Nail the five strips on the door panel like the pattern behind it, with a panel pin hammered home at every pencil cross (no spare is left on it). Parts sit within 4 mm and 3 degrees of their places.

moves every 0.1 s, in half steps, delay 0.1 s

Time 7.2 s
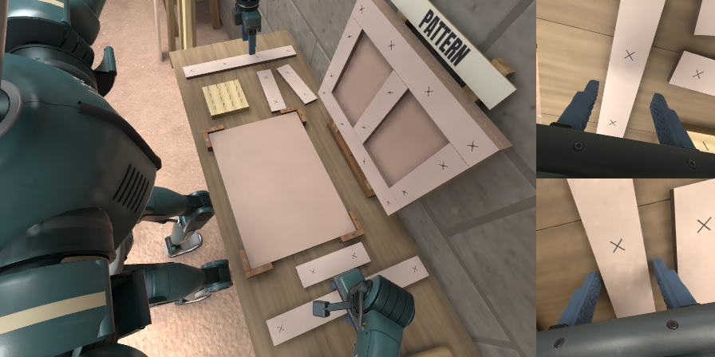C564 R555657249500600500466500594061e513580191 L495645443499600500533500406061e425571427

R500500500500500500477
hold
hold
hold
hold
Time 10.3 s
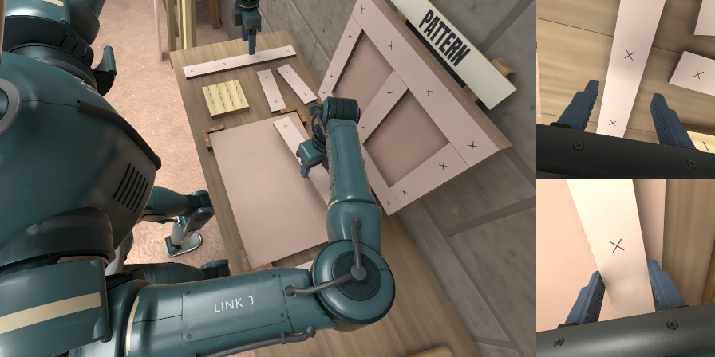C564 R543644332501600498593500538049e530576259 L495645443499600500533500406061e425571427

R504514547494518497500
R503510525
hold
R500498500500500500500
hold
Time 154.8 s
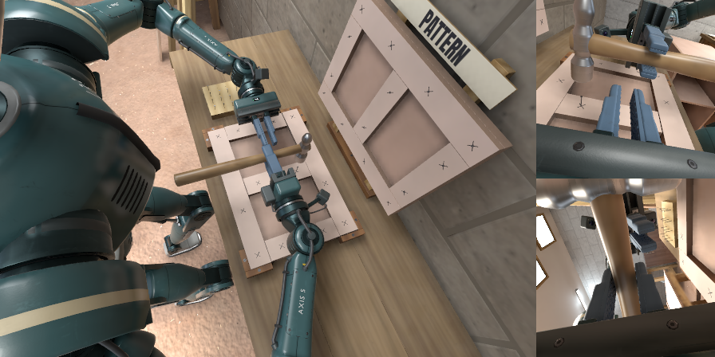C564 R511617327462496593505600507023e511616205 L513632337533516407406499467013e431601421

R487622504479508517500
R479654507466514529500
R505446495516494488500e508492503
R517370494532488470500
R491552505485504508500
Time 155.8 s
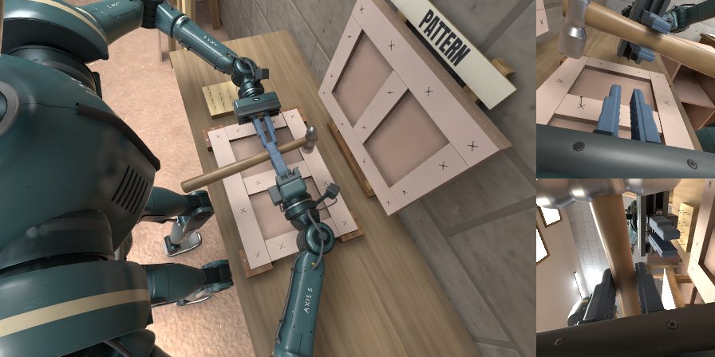C564 R512616327459492591513598514023e509619206 L513632337533516407406499467013e431601421

R507452495516496490500e506494501
R519368495532488470500
R491546505487504508500
R477650509459516535500
R486538502479510519500
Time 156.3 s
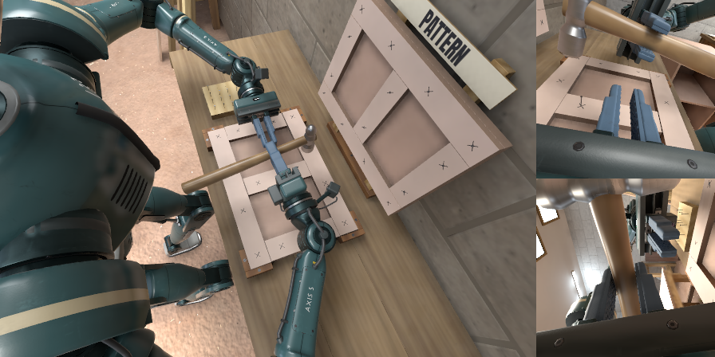C564 R511629328463498593503600503023e508620205 L513632337533516407406499467013e431601421

R500426500500502498500
R502438500503498494500
hold
hold
hold
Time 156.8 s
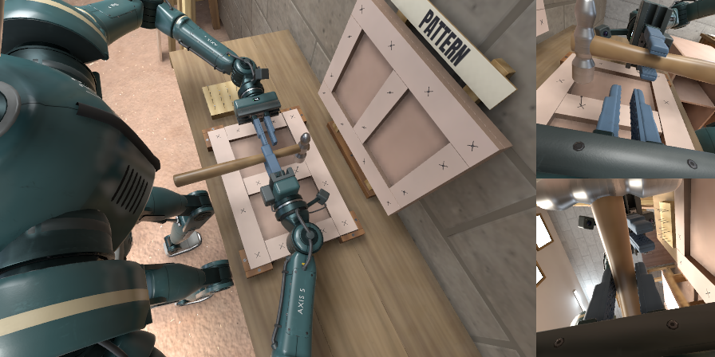C564 R510622328465501594502600500023e511615204 L513632337533517407406499467013e431601421

R515432494527490480500
R524398487543484468500
R503542496502500498500
R477682507461516533500
R492546501493504509500e492508497
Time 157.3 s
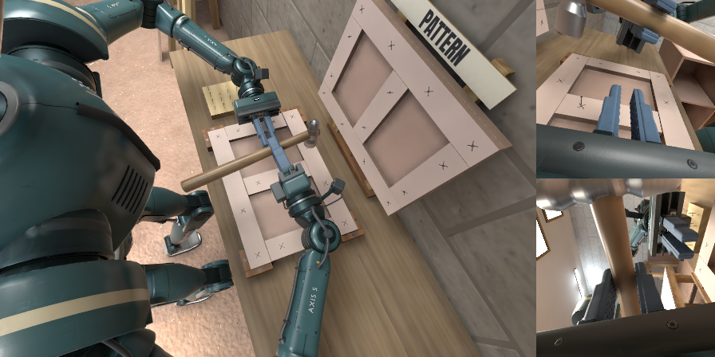C564 R511630328464498593501600502023e508621205 L513632337533517407406499467013e431601421

R519352493537486469500
R504462499507496491500
R477652507464514529500
R494544499493504509500
R519354491537486469500
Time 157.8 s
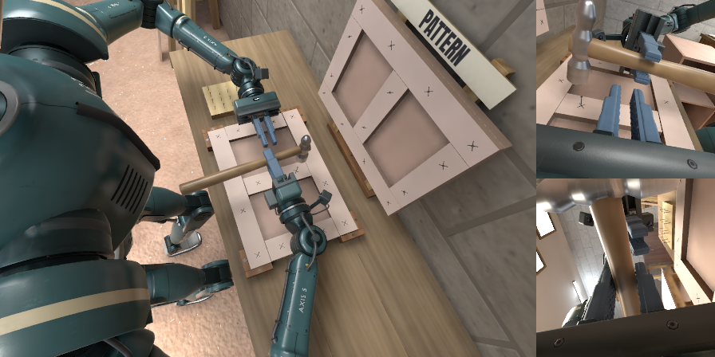C564 R510633328464499593500600501023e507621205 L513632337533517407406499467013e431601421

R504458499508496489500
R477646507464514527500
R492548501492504511500e490510497
R519352491539486469500e523476507
R508452499510496487500
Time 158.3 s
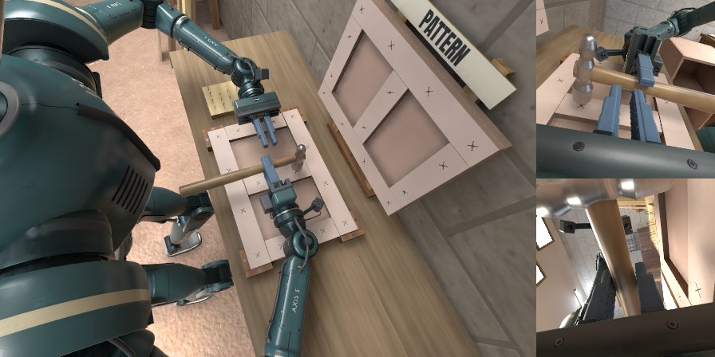C564 R512623327462493592506599510023e510618206 L513632337533517407406499467013e431601421

R479642509464514529500
R479604507465514531500
R494446501496502501500
R502422498
hold
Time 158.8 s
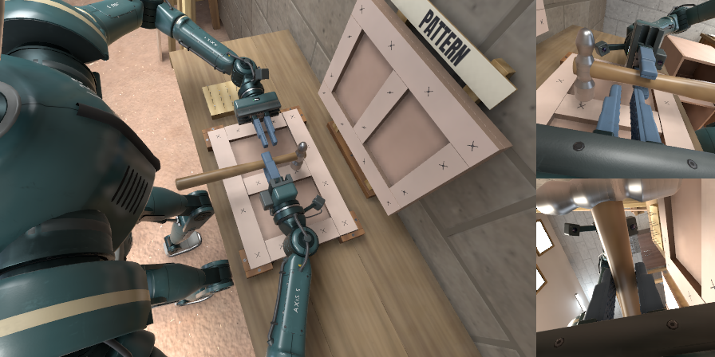C564 R510623328465501594501600500023e511616204 L513632337533516407406499467013e431601421

R500496498
R500498500
hold
hold
R502438486525490479500
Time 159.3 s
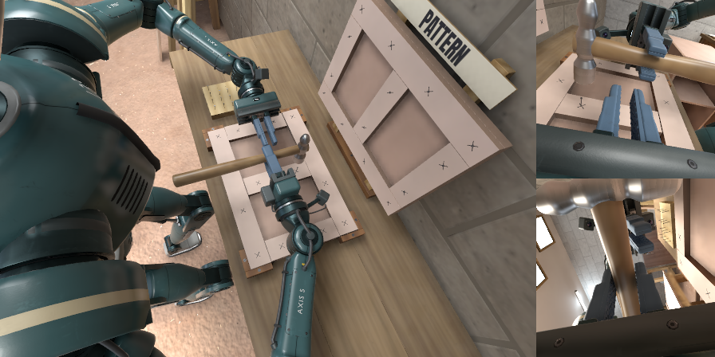C564 R510622328464499593502600502023e511616204 L513632337533517407406499467013e431601421

R503410478539484467500
R502552500498500500500
R501690524459516537500
R497550506492504511500e495508503
R499352480537486467500e514470488
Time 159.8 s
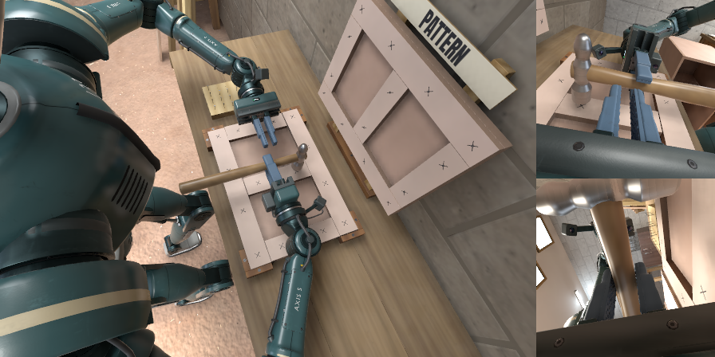C564 R511630328464497593501600503024e508621206 L513632337533517407406499467013e431601421

R499460492506496489500e507486495
R497652518462512529500e492522513
R499544504491502509500
R499354480537488469500
R499460494509498491500
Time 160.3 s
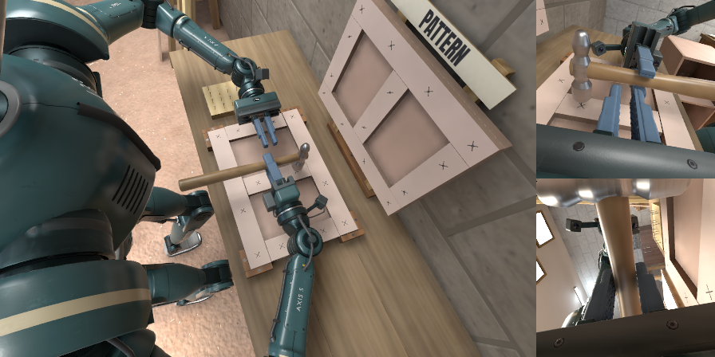C564 R511615326459491591512598515023e509618205 L513631337533516407406499467013e431601421

R497652520464512529500
R499548506491502509500
R499354480537488469500
R499464492507498491500e505488493
R497654518463512531500e494520513
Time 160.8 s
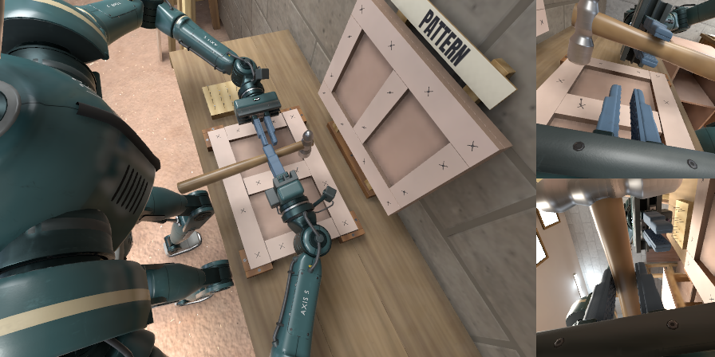C564 R511627327462498593505600504023e509618205 L512632337533516407406499467013e431601421

R499546506490502511500
R499352480537488469500
R499464494507498491500
R497652518464512529500
R499544506493502509500
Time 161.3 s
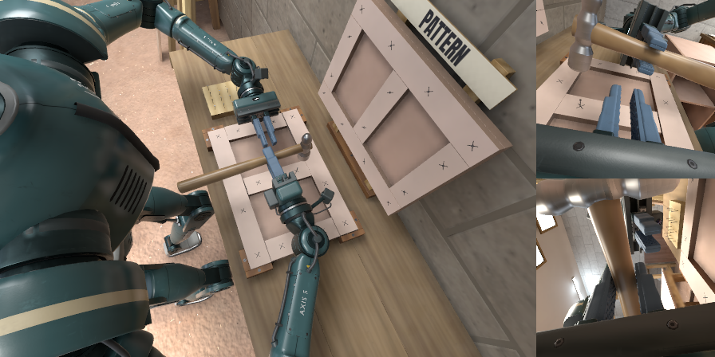C564 R511634328464500593500600500023e508621206 L513632337533517407406499467013e431601421

R501350480537488469500
R501458494510498489500
R497648520462514529500e496516514
R497596518
R500428502498502502500
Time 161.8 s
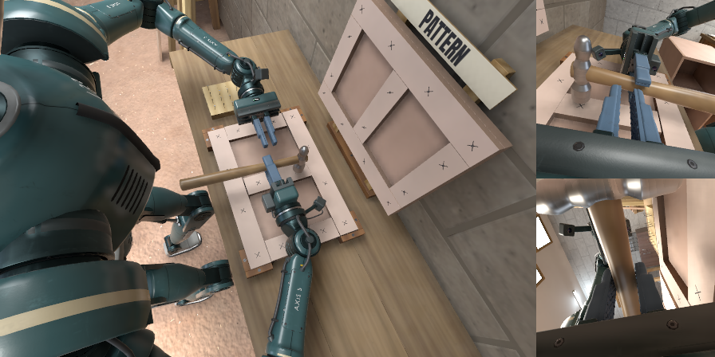C564 R511634329466503594498600496023e509620206 L513632337533517407406499467013e431601421

R501406496507498493500
R498458498
hold
hold
R486436484518490488500
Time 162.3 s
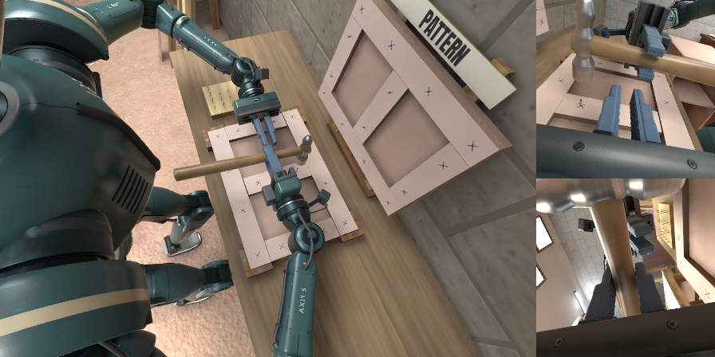C564 R511623328465501594500600499023e511615204 L513632337533517407406499467013e431601421

R475410474525482483500
R497554504488494512500
R521692537456510540500
R507552511490504511500
R480354469535490467500e500468468
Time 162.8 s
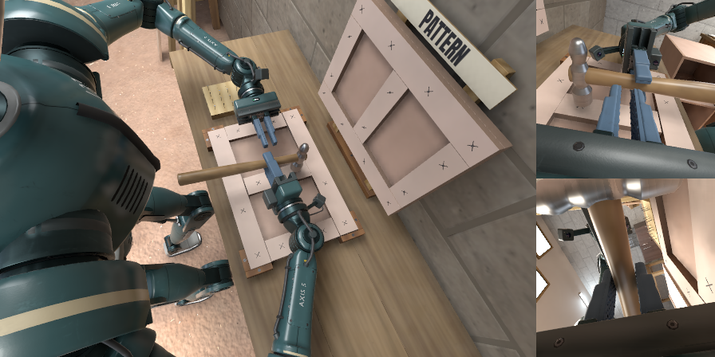C564 R510623328460499592498600501024e510618207 L513632337533516407406499467013e431601421

R493464489505498491500e506482489
R518656531463510531500e505526535
R507548511490502511500
R480350471535490469500
R491460489507498491500 L496496497500500498500
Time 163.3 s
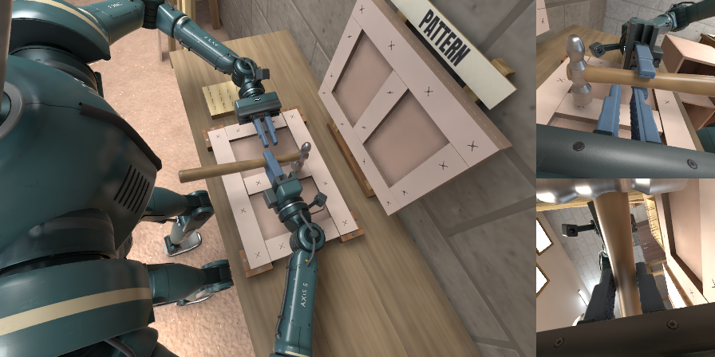C564 R509618326459497591502600505023e511615204 L513632337533516407406499467013e431601421

R516652529466510529500
R507552511490502511500
R480352471535490469500
R493462491507498491500
R516652529465510531500 L500500500
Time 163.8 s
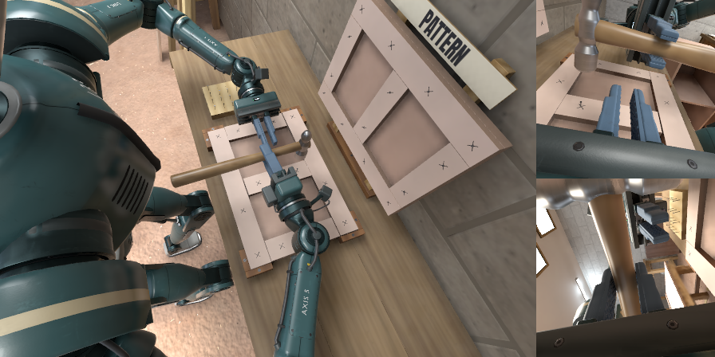C564 R510627328460501592497600497023e511615204 L512631336533516407406500467013e431601421

R507546509491502509500e501506508
R480348469537490467500e503464466
R491462491507498491500
R516654531463510531500
R507546509491502509500
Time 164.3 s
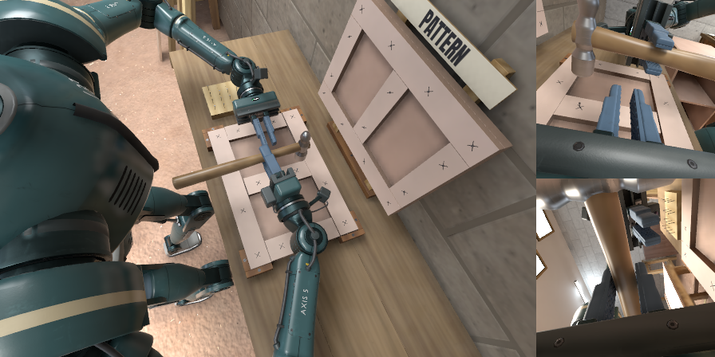C564 R511635330462505592491599491024e511618207 L513632337533516407406499467013e431601421

R480348469537490467500
R491462489509498491500
R518652529465510531500
R509550509490502511500
R480348469535490469500
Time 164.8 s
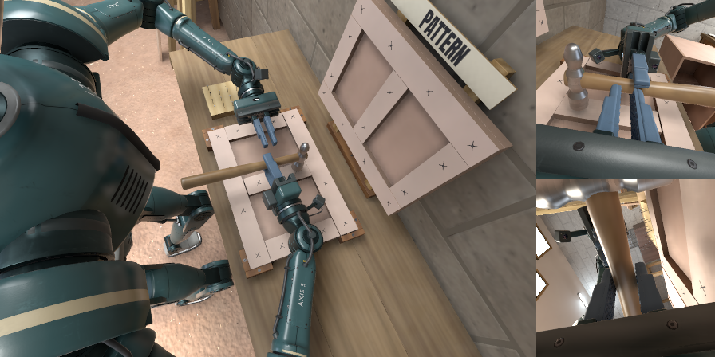C564 R511631329461502592494600496024e510618207 L513632337533516407406499467013e431601421

R491460491507498491500e504484488
R516650531466510529500e503526535
R507552511490502513500e499512510
R480352469536490471500e499472467
R491454489510498489500
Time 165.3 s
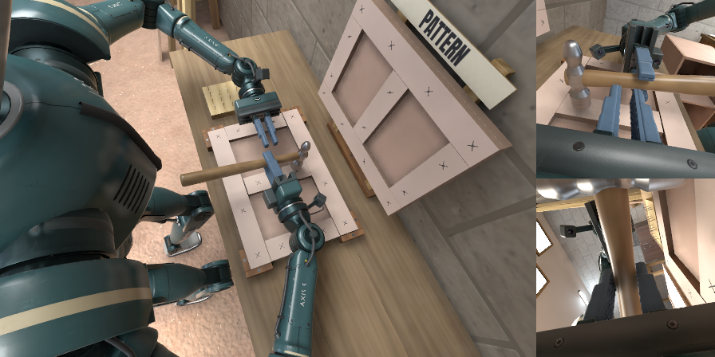C564 R509618326459496591502600505023e511615204 L513632337533516407406499467013e431601421

R518654533461510531500
R520598531468510528500
R500418502501502496500
R490396488507498491500
R497454495
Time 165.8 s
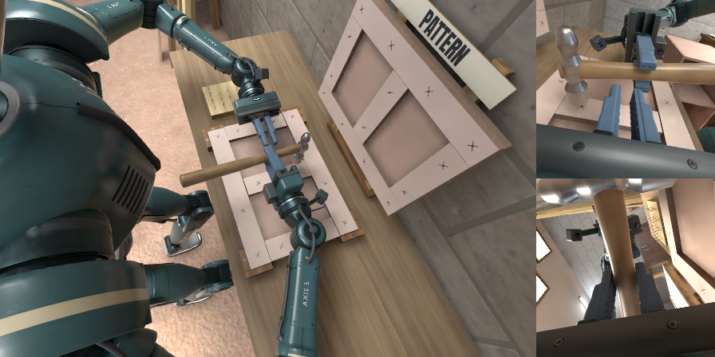C564 R510621329463505593493599492023e514611205 L513631337533516407406500467013e431601421

R502494500
hold
R497490494505500495500
R492448469521500483500
R491434448527500480500
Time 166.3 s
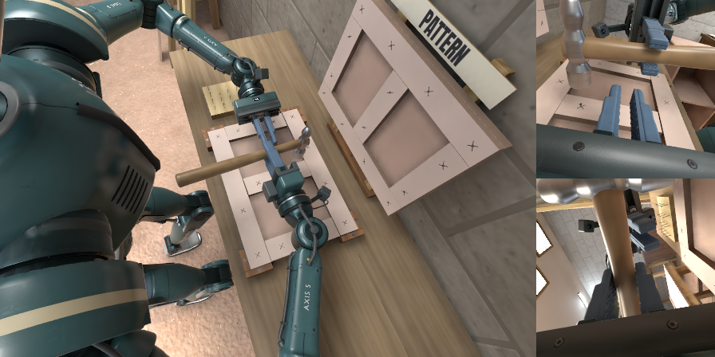C564 R510614325463499593500600502023e512612203 L513632337533516407406499467013e431601421

R506570487491508507500
R522696531455512536500
R505550511490502511500
R482352469537492469500
R491460489507498491500e504482486
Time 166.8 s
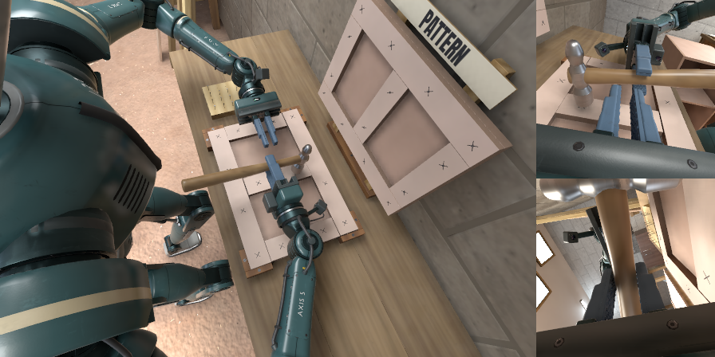C564 R510615323464498593501600502023e509613200 L513631337533516407406500467013e431601421

R516652531464508527500e517516539
R507542509493502509500e501510510 L504504503
R482348467537492469500
R491460489505498493500
R514654532462508527500
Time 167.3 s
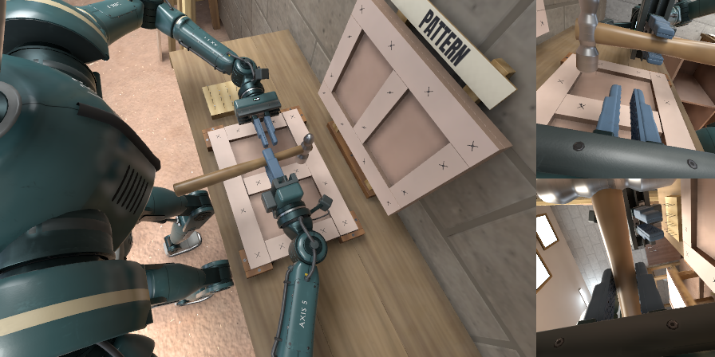C564 R511627325466505594493599492023e510613200 L512631336533516407406500467013e431601421

R507546511491502507500
R482348467538492471500
R492460487507498493500
R514652530462508527500
R509544511491502507500
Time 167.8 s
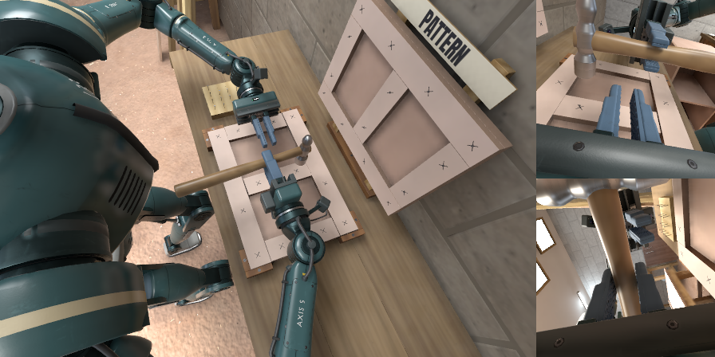C564 R512634326467508594489599488023e510616203 L513632337533516407406499467013e431601421

R482348469538492471500e491474464
R492460487507498493500
R516652531462508527500
R507546511491502509500
R482346469539492469500
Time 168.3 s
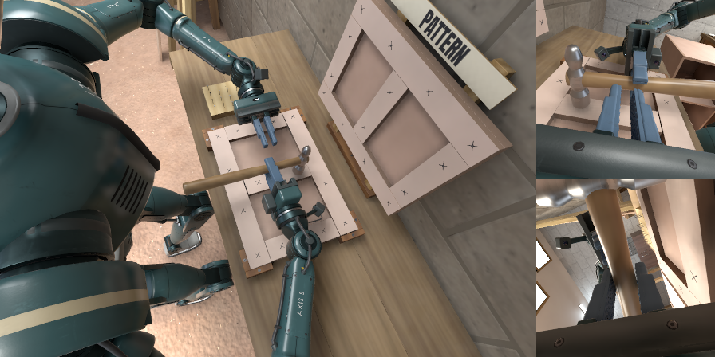C564 R511625325465502594494600496024e510615203 L513632337533516407406499467013e431601421

R492458487509498491500
R516656532460510529500
R514590530471508518500
R494414499506500485500
R488392486513498482500
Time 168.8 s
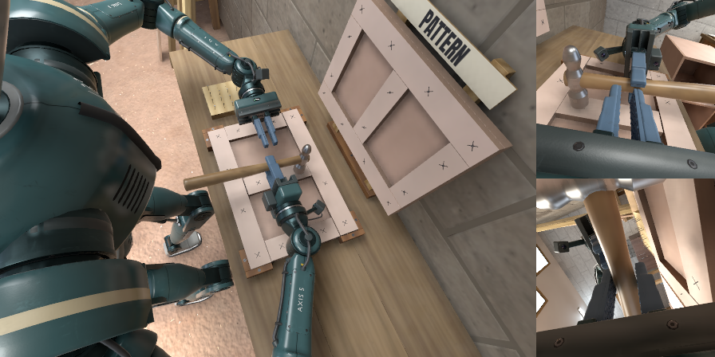C564 R512627327468509594492599488023e512612203 L513632337533516407406499467013e431601421

R495450493
R500494500
hold
R496490497505500497500
R488452482520492489500e490502486
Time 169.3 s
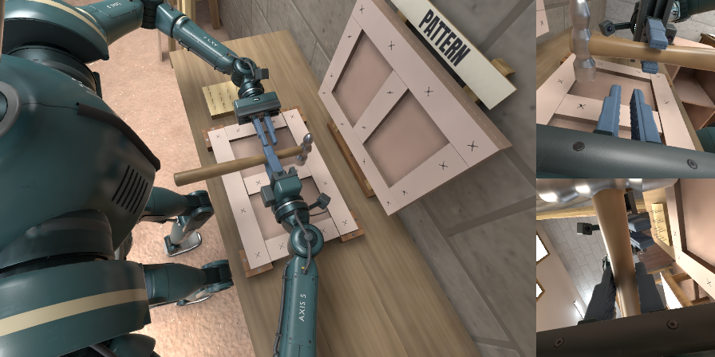C564 R510619326467506594497600493023e512610201 L513632337533516407406499467013e431601421

R486442474528488488500
R505574507492498517500
R523692538454508540500
R505548511488502510500
R480354467537494469500
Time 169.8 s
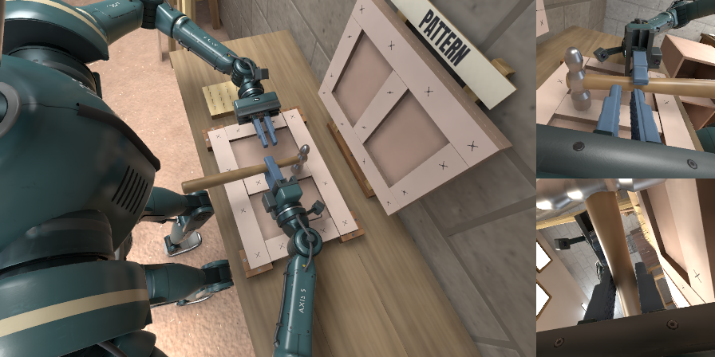C564 R512631327465506593488599489024e511615204 L513632337533516407406499467013e431601421

R491462489507498491500
R516644531464506525500
R507542511493502509500
R482354467536494471500
R492460487507498493500e502482486
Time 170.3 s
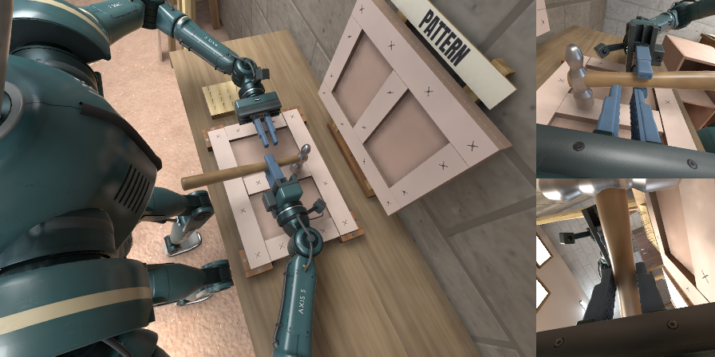C564 R509616323463500593498600499023e510613200 L513631337533516407406500467013e431601421

R516644531464506527500
R507544511493502509500
R480354469539494469500
R491462489507498493500
R518646531462506527500
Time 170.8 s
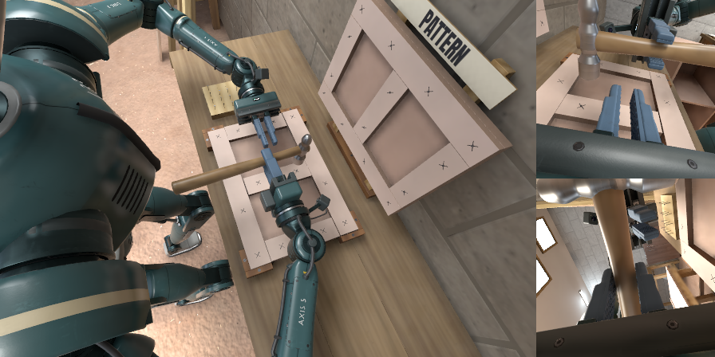C564 R510621324464503593496600496023e510612201 L512631336533516407406500467013e431601421

R509544511491502509500
R480352467539494469500
R492460487507498493500
R516642529464506527500
R509544511493502509500e505506511
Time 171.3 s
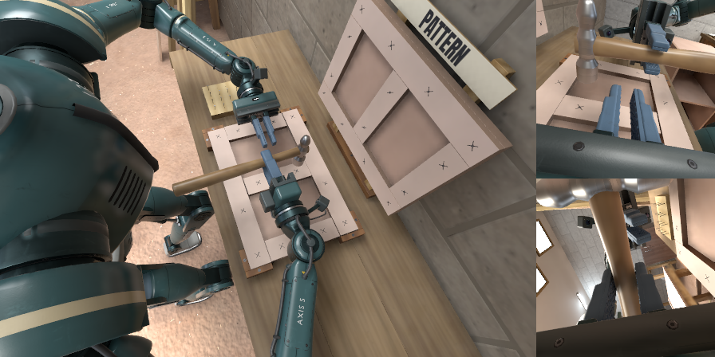C564 R512634327465509593486598485023e511615204 L513632337533516407406499467013e431601421

R480352469539492469500
R491460489507498491500
R516644531464508527500
R507544511492502511500
R480356469537492469500
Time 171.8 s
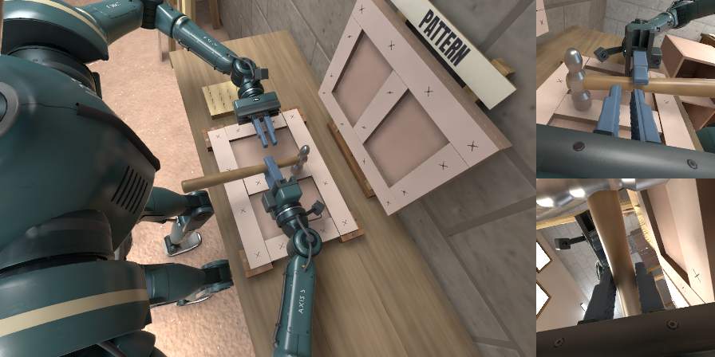C564 R512632327465506593488599489024e511615204 L513632337533516407406499467013e431601421

R492462487505498493500
R518644529464508527500
R509544511492502511500
R480356469537492469500
R491462489507498493500
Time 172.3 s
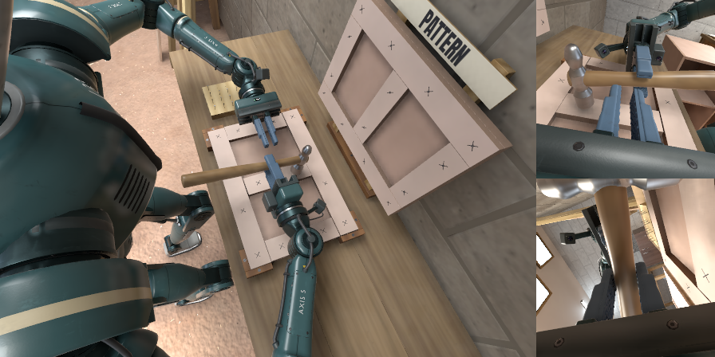C564 R509617323463500593498600499023e510613200 L513631337533516407406500467013e431601421

R516642531464508527500e517516541
R509544511493502509500e505506511
R482354467537494467500
R492460487505498491500
R516646531464506527500
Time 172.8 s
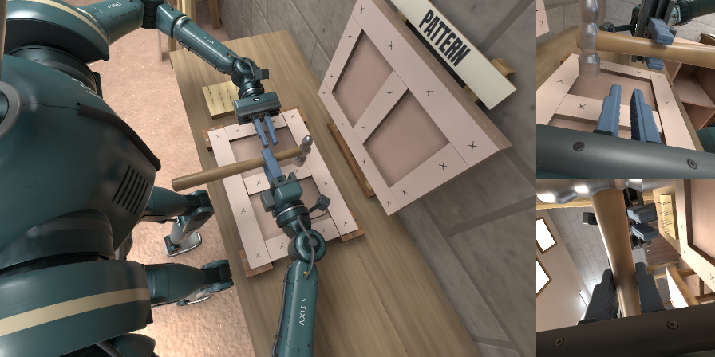C564 R511628325465506593491599490023e511612200 L512631336533516407406500467013e431601421

R508546513492502511500
R480354469537494469500
R490460486505498491500
R518648533462508527500
R514588530473508518500
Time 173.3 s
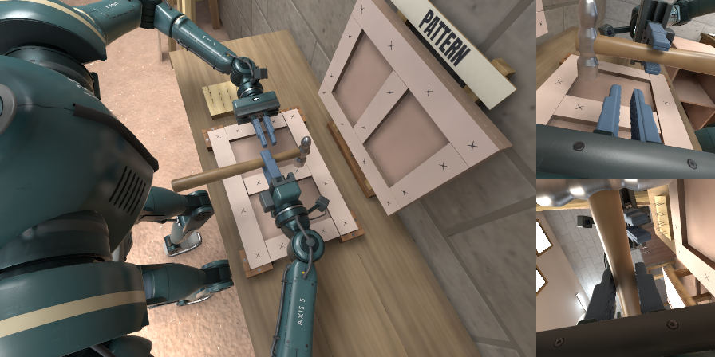C564 R511634327465509593486598485023e511615204 L513632337533516407406499467013e431601421

R490416499507502479500
R484394486513498478500
R493450493
hold
R500498500
